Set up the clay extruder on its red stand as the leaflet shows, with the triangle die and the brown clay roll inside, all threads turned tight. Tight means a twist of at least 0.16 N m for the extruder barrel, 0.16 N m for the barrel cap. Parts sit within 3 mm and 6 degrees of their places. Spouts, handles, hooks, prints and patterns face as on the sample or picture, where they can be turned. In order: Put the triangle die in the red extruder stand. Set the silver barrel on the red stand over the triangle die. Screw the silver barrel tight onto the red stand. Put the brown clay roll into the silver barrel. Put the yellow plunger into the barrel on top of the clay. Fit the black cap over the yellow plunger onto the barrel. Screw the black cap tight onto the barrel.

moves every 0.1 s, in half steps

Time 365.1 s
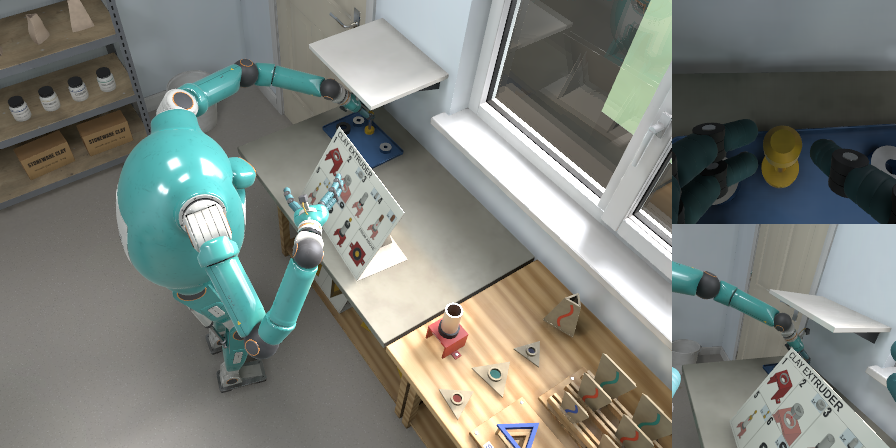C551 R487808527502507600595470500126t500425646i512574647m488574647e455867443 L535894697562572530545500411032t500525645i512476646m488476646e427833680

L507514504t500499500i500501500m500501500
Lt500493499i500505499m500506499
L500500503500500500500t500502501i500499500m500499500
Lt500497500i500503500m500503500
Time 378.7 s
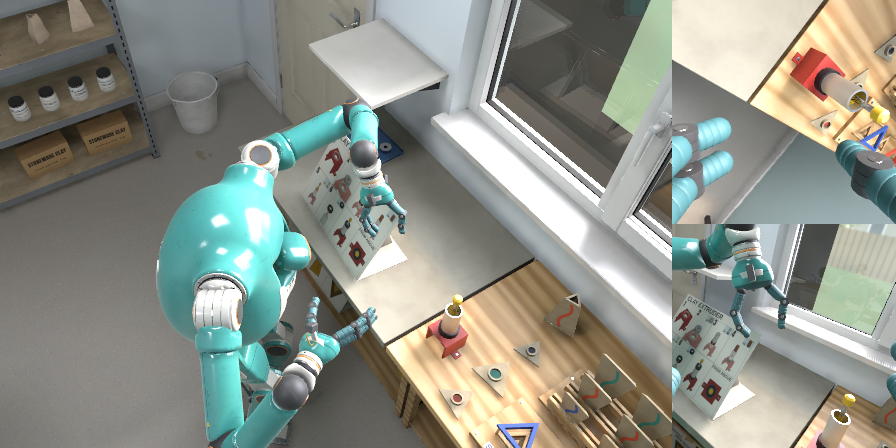C551 R506808433545507589586470458126t500425646i512574647m488574647e441867372 L538833509529590467587460469065t500541646i512459647m488460647e518807599

B499506505
B498510508
B498514511
B497517515
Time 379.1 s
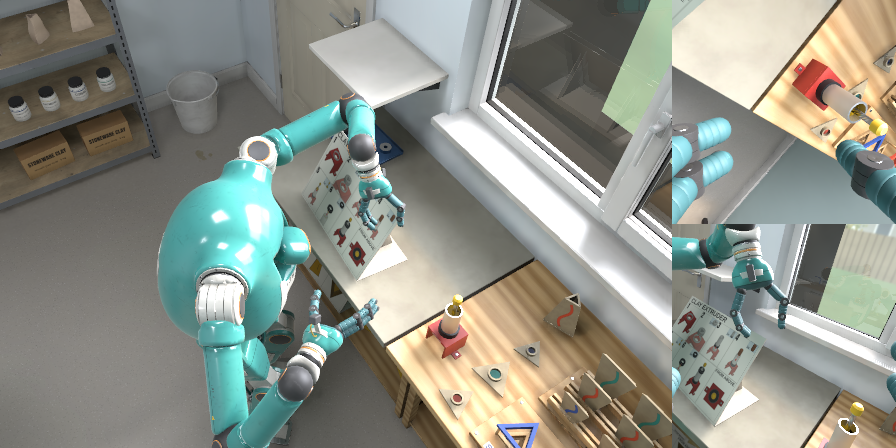C551 R507808438543507590587470460126t500425646i512574647m488574647e443867376 L537833515530590468587460471065t500541646i512459647m488460647e516807605

B496521518
B495524521
B494527524
B494529526
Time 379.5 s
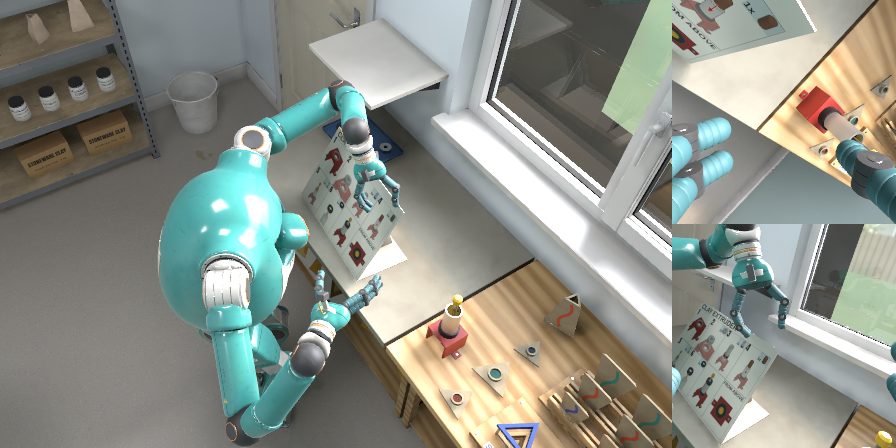C551 R510808455537507593590470467126t500425646i512574647m488574647e450867387 L534833535532590470589460477065t500541646i512459647m488460647e508807620

B494532527
B493534529
B493535531
B492536532
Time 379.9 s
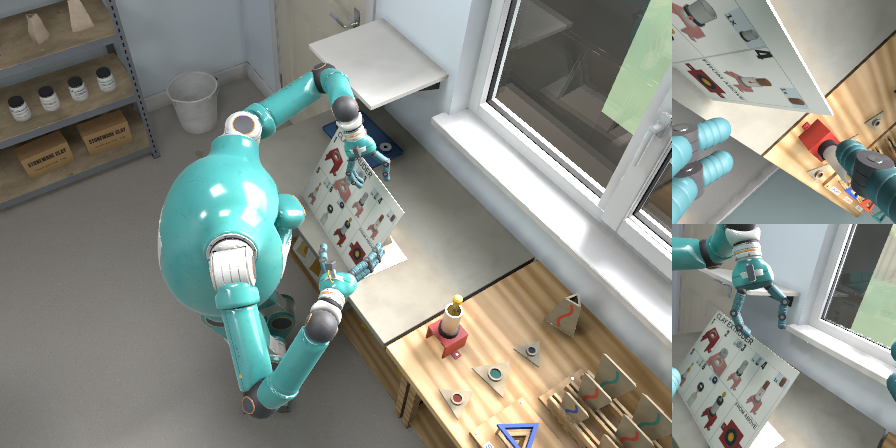C551 R512808478528507596592470475126t500425646i512574647m488574647e458867403 L529833559535590473591460486065t500541646i512459647m488460647e495807641

B492538532
B492538533
B492538533
B492538533
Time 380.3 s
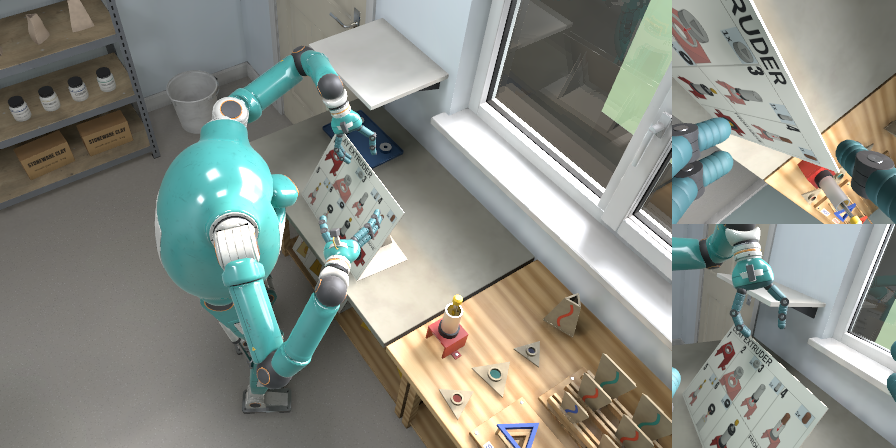C551 R511808502518507598594470485126t500425646i512574647m488574647e465867423 L520833585537590476592460495065t500541646i512459647m488460647e478807662

B493537532
B493535531
B493533529
B493532528
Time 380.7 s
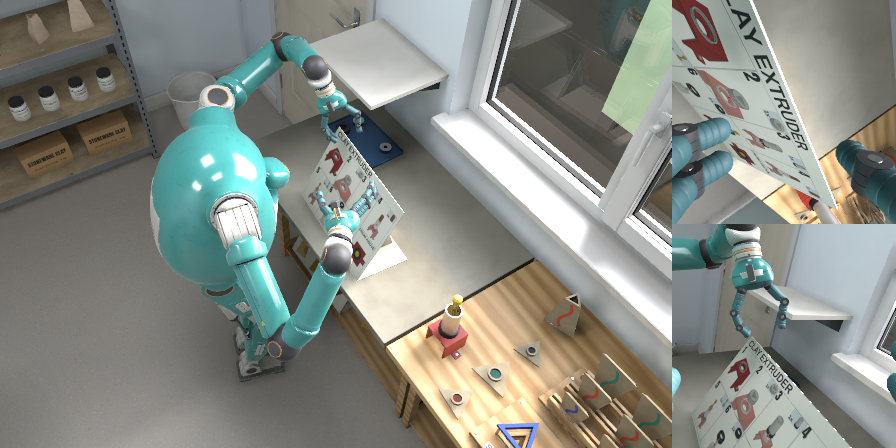C551 R509808522510507599595470492126t500425646i512574647m488574647e470867442 L511833605539590479592460502065t500541646i512459647m488460647e460807682

B494530526
B495527524
B495523520
B496520517
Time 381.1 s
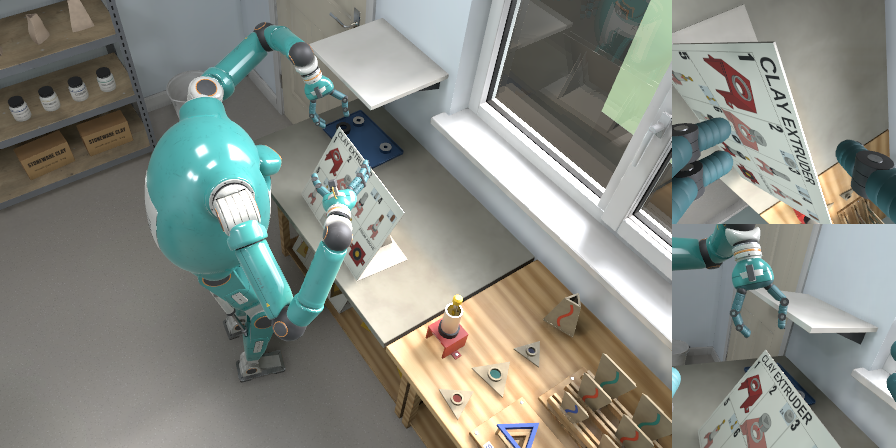C551 R505808541502507600595470500126t500425646i512574647m488574647e473867456 L501833624541590483591460510065t500541646i512459647m488460647e446807695

B497517515
B498514512
B498510508
B499505505
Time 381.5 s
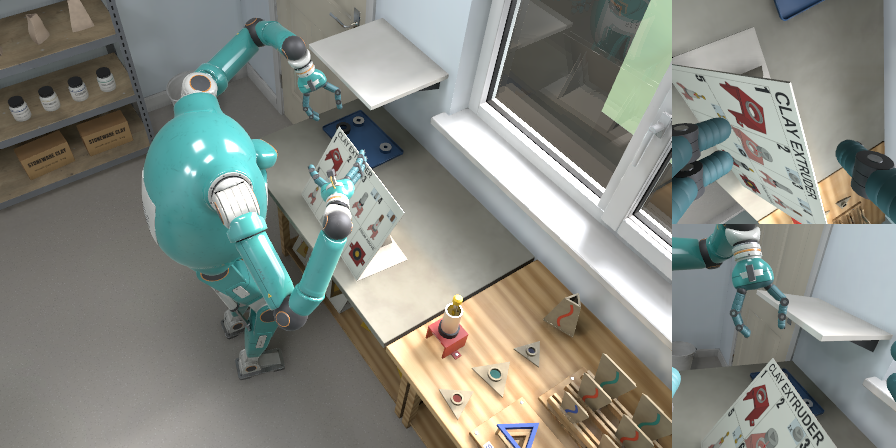C551 R503808549499507600595470503126t500425646i512574647m488574647e474867464 L496833631541590484591460512065t500541646i512459647m488460647e438807701

hold
hold
hold
hold
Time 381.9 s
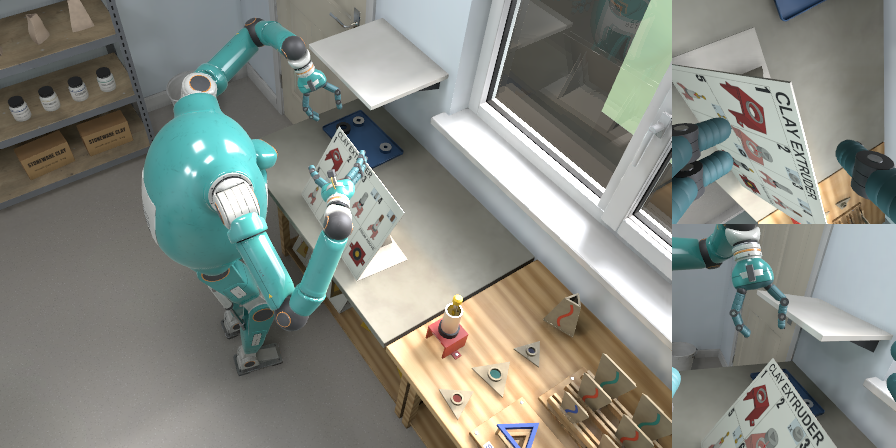C551 R504808548499507600595470503126t500425646i512574647m488574647e474867464 L496833631541590484591460513065t500541646i512459647m488460647e437807702

hold
hold
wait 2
Le511524495
Le523544489
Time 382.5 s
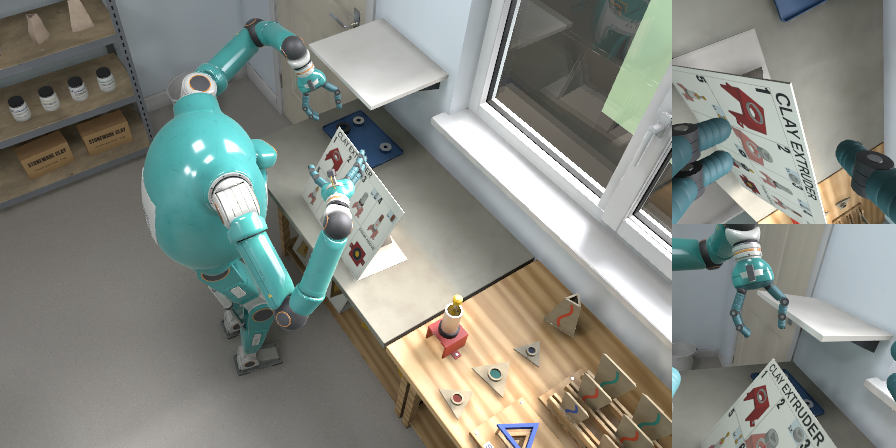C551 R503808549499507600595470503126t500425646i512574647m488574647e474867465 L496833631541590484591460513065t500541646i512459647m488460647e438809701

Le526548486
Le520534489
hold
hold
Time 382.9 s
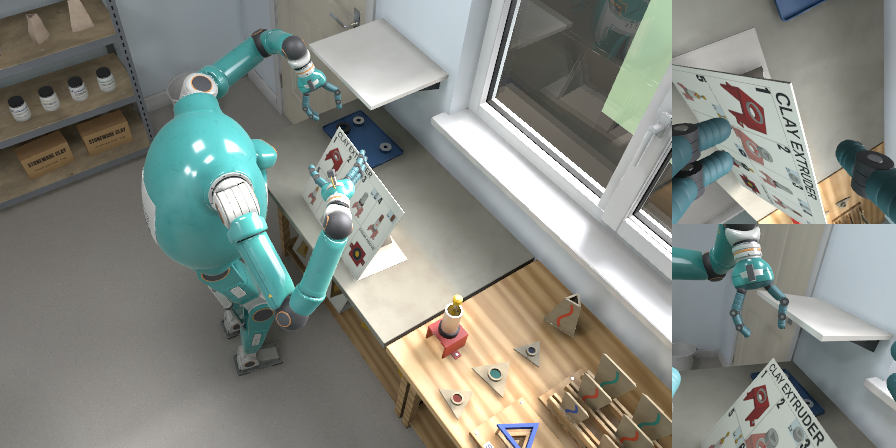C551 R504808549499507600595470503126t500425646i512574647m488574647e474867464 L496833631541590484591461513065t500541646i512459647m488460647e442816699

hold
L503516511508512503500
L509534524518526505500
L512546536528540503500
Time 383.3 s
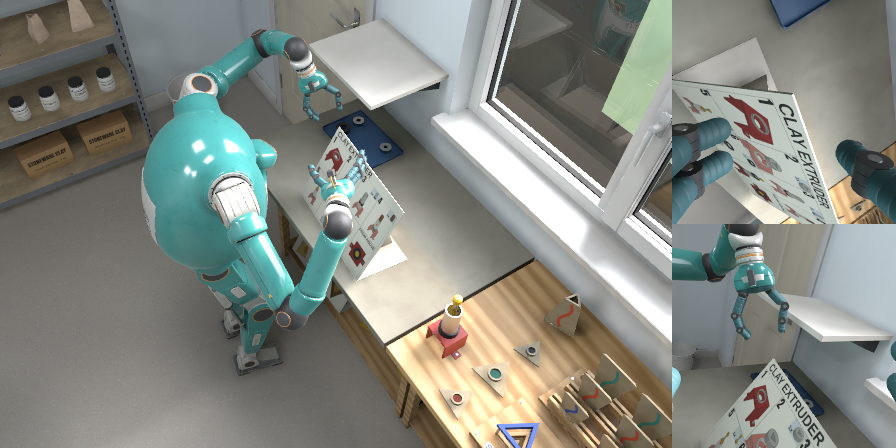C551 R503808549499507600595470503126t500425646i512574647m488574647e474867464 L496835633539591485592461505065t500541646i512459647m488460647e441817700

L513552546534548504500
L510562562530528505500
L507570577521498502500
L498576585509464497500
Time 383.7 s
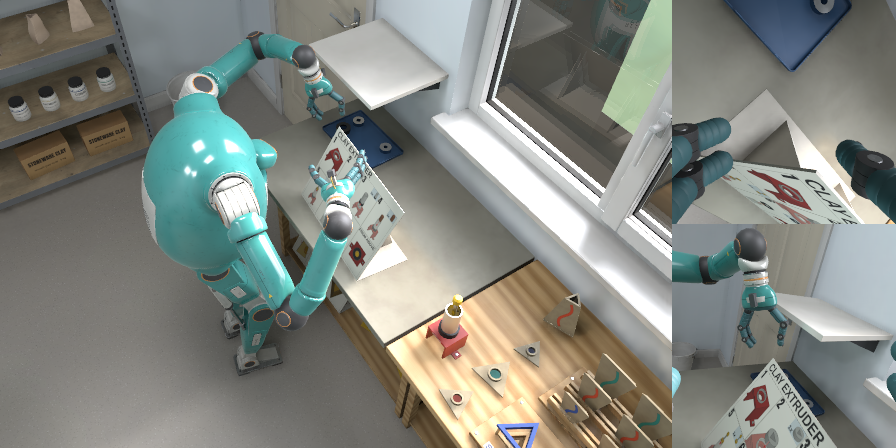C551 R504808549499507600595470503126t500425646i512574647m488574647e474867464 L499850647534594498591466477065t500541646i512459647m488460647e436822703

L490576585497436494500
L480574577485418490500
L473572570478410485500
L470568562473408484500
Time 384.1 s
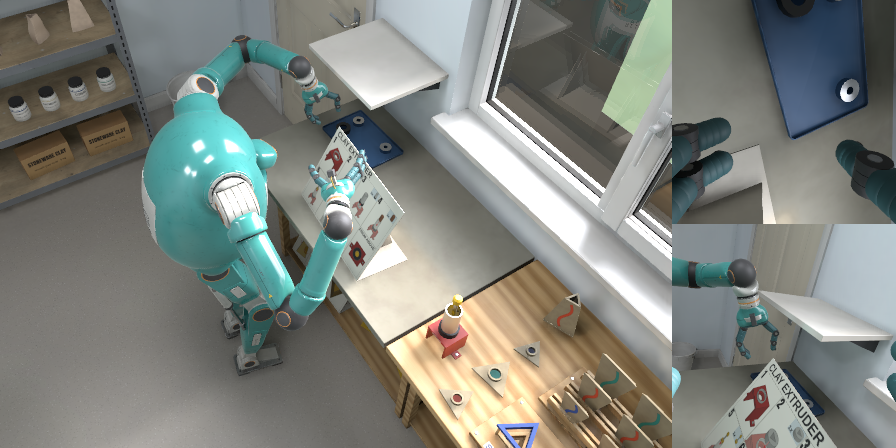C551 R504808549499507600595470503126t500425646i512574647m488574647e474867465 L495866665537592511586461532065t500541646i512459647m488460647e421830709

L471566556471406481500
L475566552468406481500
L481568552464406479500
L492568552462406481500
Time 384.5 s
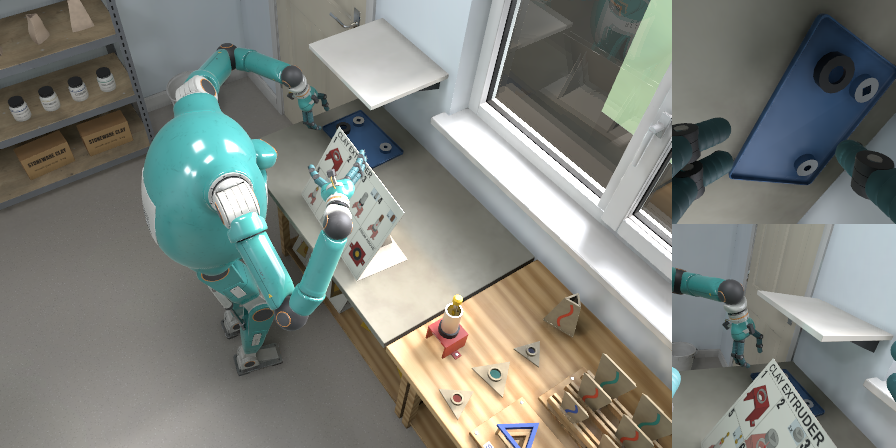C551 R503808549499507600595470503126t500425646i512574647m488574647e474867465 L490881677540590516537468588065t500541646i512459647m488460647e406840710

L506570552462406481500
L529574556461406482500
L548574559461408485500
L568570559462412492500
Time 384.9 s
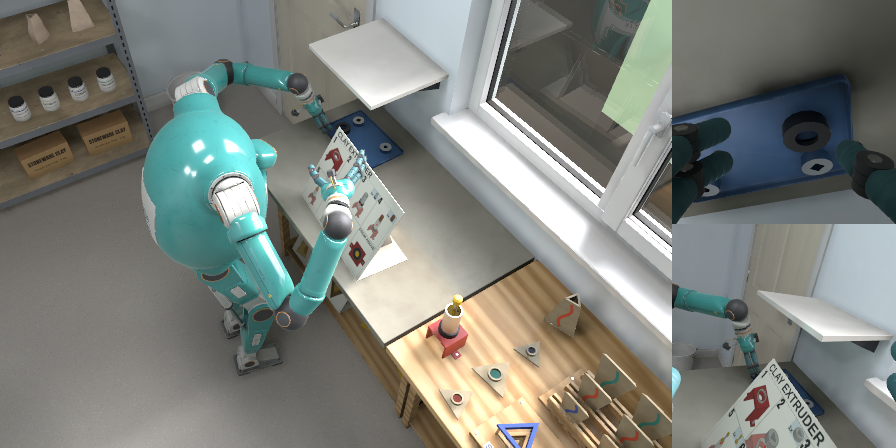C551 R503808549499507600595470503126t500425646i512574647m488574647e474867464 L494895687539591517475492596065t500541646i512459647m488460647e404854705

L577564557463418499500
L571546545470432506500
L556528532476448512500
L538510519480464517500
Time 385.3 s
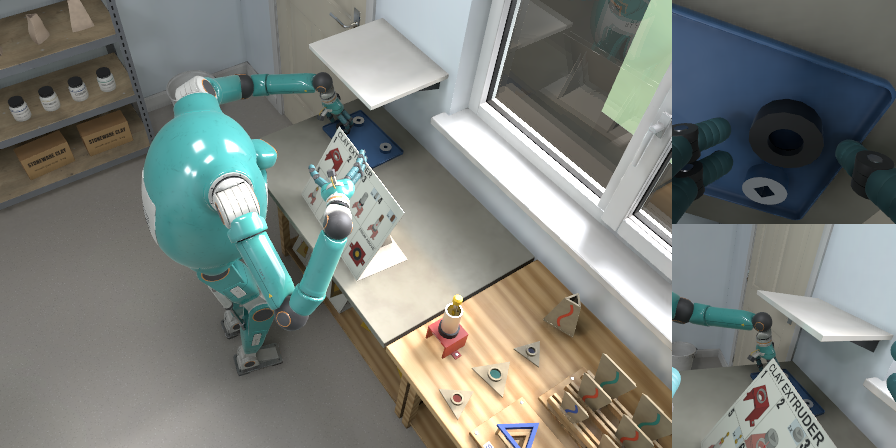C551 R504808549499507600595470503126t500425646i512574647m488574647e474867464 L509908699525596512424512564065t500541646i512459647m488460647e421861697

L521502510483474519500
L510496507485478520500
L504496504485478522500
L501496507488480520500
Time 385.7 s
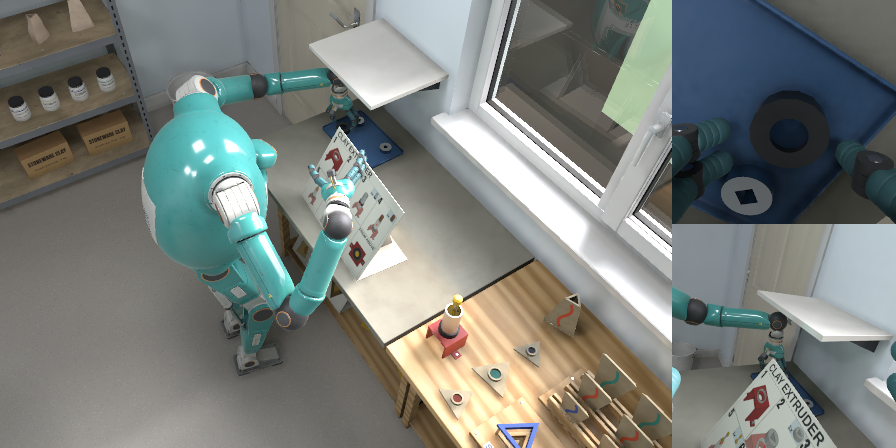C551 R503808549499507600595470503126t500425646i512574647m488574647e474867464 L512909700508600503412505547065t500541646i512459647m488460647e433857693

L498500507493484515500
L498502504497490508500
hold
hold
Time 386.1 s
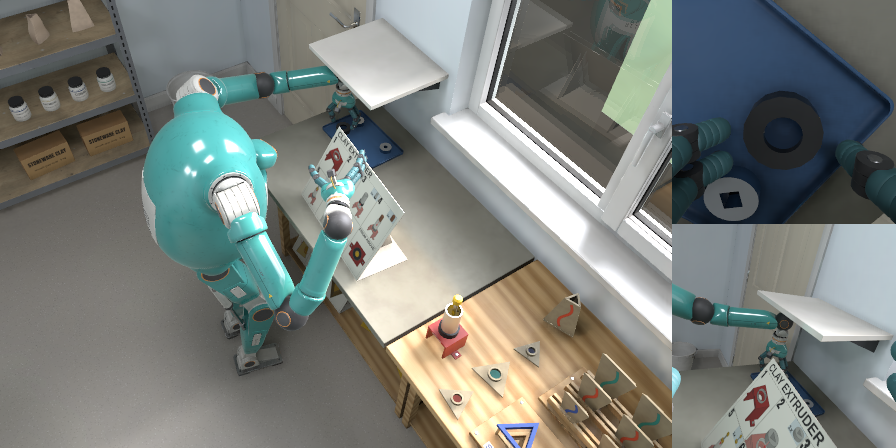C551 R503808549499507600595470503126t500425646i512574647m488574647e474867464 L512909701500600500408500540065t500541646i512459647m488460647e438855692

L500512500500490500500
L499526501500482500500t500496500i500504500m500503500
L499534499t500494500m500504500
L500530500501496499500t500497500i500503500m500503500
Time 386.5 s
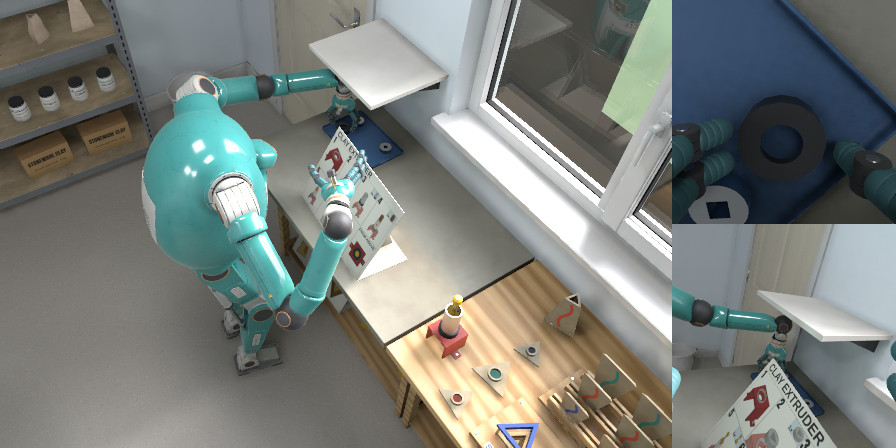C551 R504808549499507600595470503126t500425646i512574647m488574647e474867465 L511913701500600500405500532060t500539646i512461647m488462647e438856690

L500518500t500493499i500505499m500506499
L500506500500500500500t500501500i500501500m500501500
Lt500501500
Lt500496500i500503500m500503500
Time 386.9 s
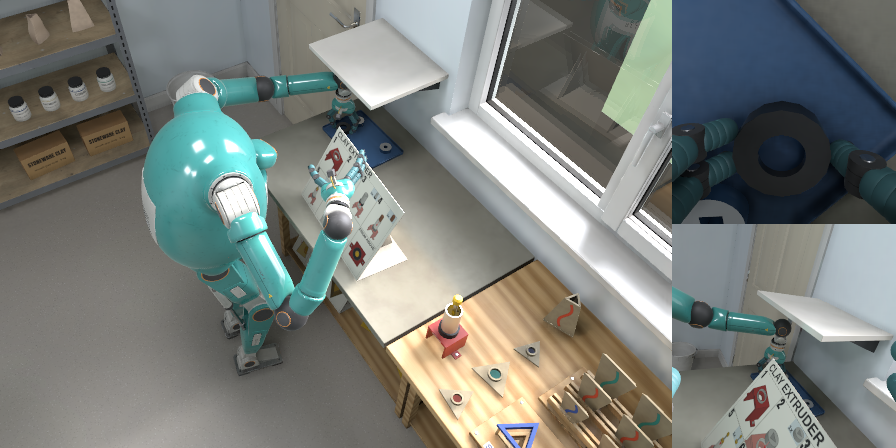C551 R503808549499507600595470503126t500425646i512574647m488574647e474867465 L511916701500600500405500532055t500536645i512464646m488464646e437857690

Lt500483496i500512498m500512498
Lt500473492i500520496m500520495
Lt500472491i500522495m500522495
Lt500472491i500524494m500524494
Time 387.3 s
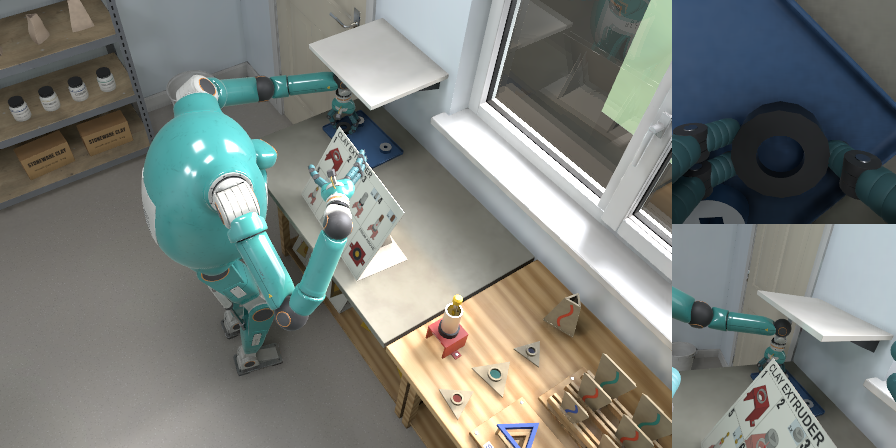C551 R503808549499507600595470503126t500425646i512574647m488574647e474867465 L511916701500600500405500532050t500533645i512466646m488466646e437857690

hold
hold
L499486499503504497500
L499472496506508492500
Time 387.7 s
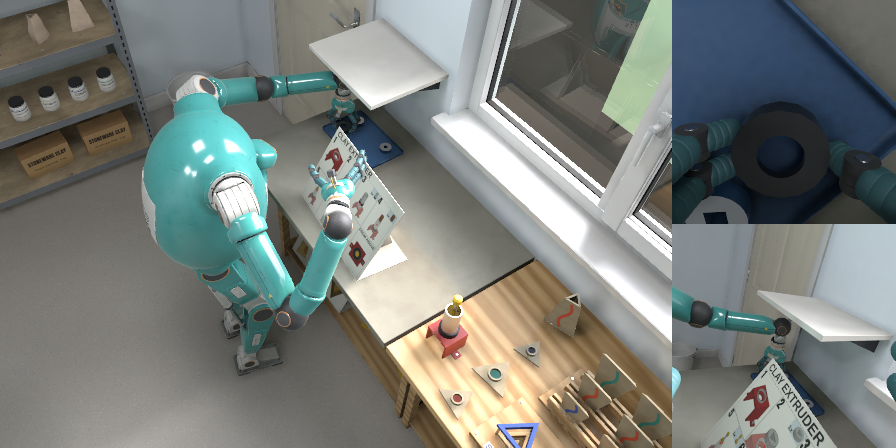C551 R504808549499507600595470503126t500425646i512574647m488574647e474867464 L511913701502600502406501534049t500533645i512466646m488467646e437857690

L497468491512518483500
L493474487519528476500
L490476481526536472500
L489474477530540468500
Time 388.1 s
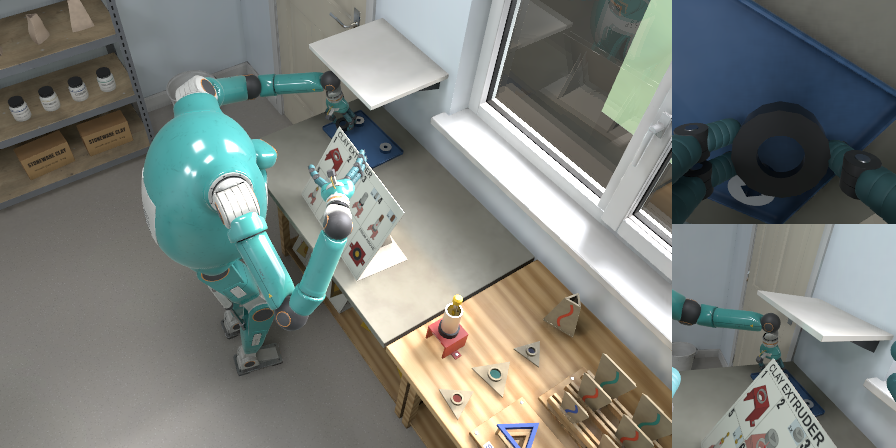C551 R503808549499507600595470503126t500425646i512574647m488574647e474867465 L511908699519597513415510551049t500533645i512466646m488467646e425860696

L486468474533544468500
L481460471533548471500
L471444464530554474500
L461426457527558477500
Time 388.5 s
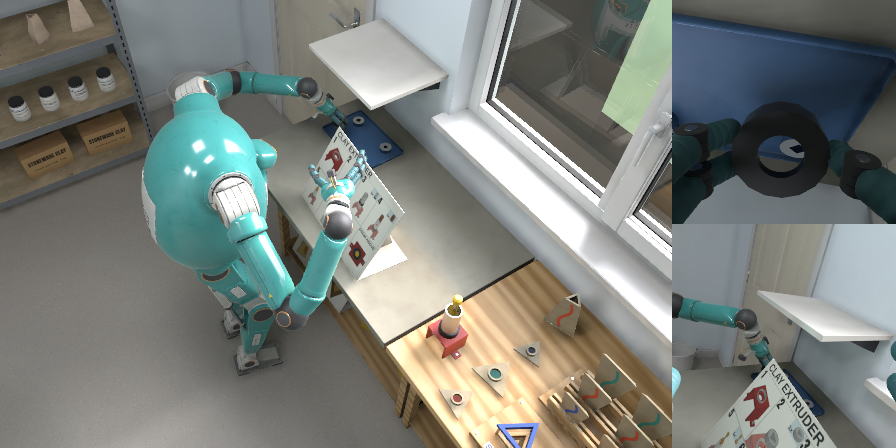C551 R504808549499507600595470503126t500425646i512574647m488574647e474867465 L506896692550583522446510583049t500533645i512466646m488467646e409859702

L454408452519558485500
L452396450507554493500
L457392447500550503500e465418533
L464390443497548508500e488416528
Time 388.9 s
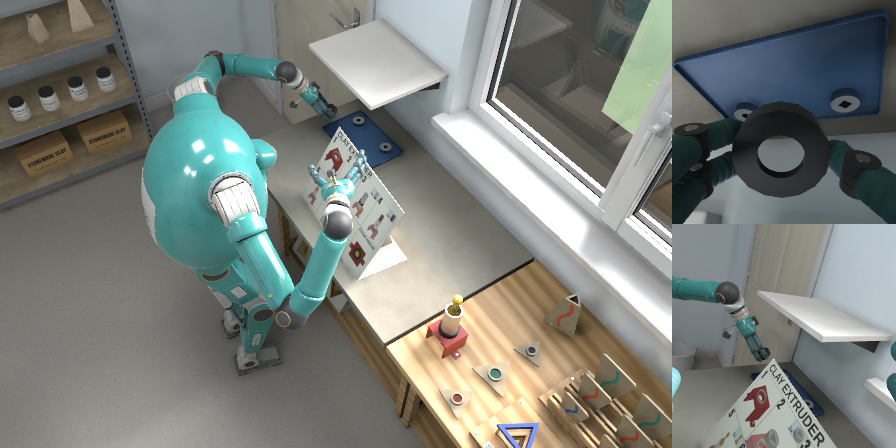C551 R503808549499507600595470503126t500425646i512574647m488574647e474867465 L496874680560580505483507598049t500533645i512466646m488467646e396846709

L477388436498544510500e521428519
L492394428501540513500e555446511
L506402417501530513500e592456498
L519412407497520514500
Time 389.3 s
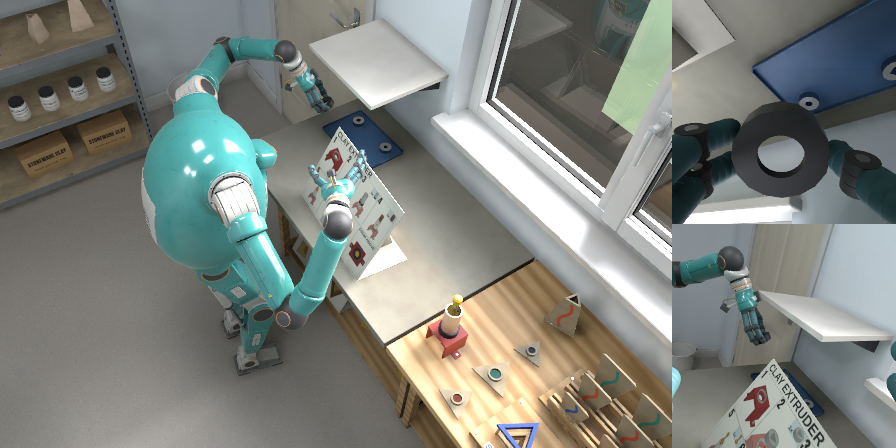C551 R503808549499507600595470503126t500425646i512574647m488574647e474867465 L494854666554584492507505600049t500533645i512466646m488467646e407833712

L529426397491510514500
L533436390486502514500
L536444388484494512500
L539450388483490511500
